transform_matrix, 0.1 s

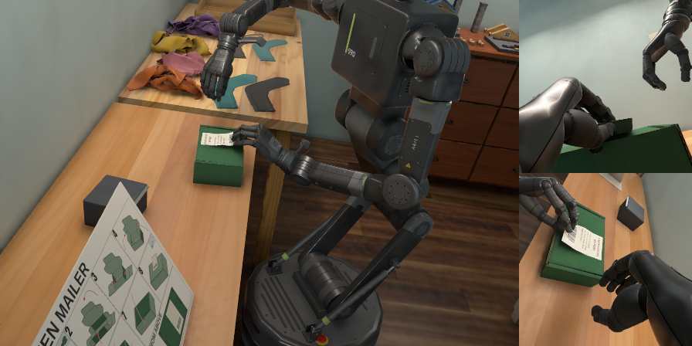R 350 -286 952, 0 0 -100, 65 76 0, 30, tips 15 24 124, 21 70 125, 4 69 125, -13 70 122, -27 72 109. L 342 -121 895, 66 -70 -27, -37 1 -93, 0, tips 15 -41 124, 20 -51 125, 5 -54 124, -12 -55 121, -27 -49 109. Base. Camera 864 1051 1580, -39 -75 -53, -91 38 13
right matrix: -0.760 0.650 0.003 0.350 0.650 0.760 0.002 -0.286 -0.001 0.004 -1.000 0.952; gripper: 0.030; thumb: 0.015 0.024 0.124; index: 0.021 0.070 0.125; middle: 0.004 0.069 0.125; ring: -0.013 0.070 0.122; little: -0.027 0.072 0.109
left matrix: -0.652 -0.367 0.663 0.342 -0.714 0.005 -0.700 -0.121 0.253 -0.930 -0.266 0.895; gripper: 0.000; thumb: 0.015 -0.041 0.124; index: 0.020 -0.051 0.125; middle: 0.005 -0.054 0.124; ring: -0.012 -0.055 0.121; little: -0.027 -0.049 0.109
base: 0.000 0.000 0.000

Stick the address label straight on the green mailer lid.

right matrix: -0.760 0.649 0.003 0.350 0.649 0.760 0.003 -0.286 0.000 0.004 -1.000 0.952; index: 0.022 0.069 0.125
left matrix: -0.642 -0.373 0.670 0.341 -0.715 -0.024 -0.698 -0.121 0.276 -0.928 -0.251 0.895; thumb: 0.016 -0.048 0.121; index: 0.020 -0.044 0.123; middle: 0.004 -0.052 0.123; little: -0.027 -0.050 0.109
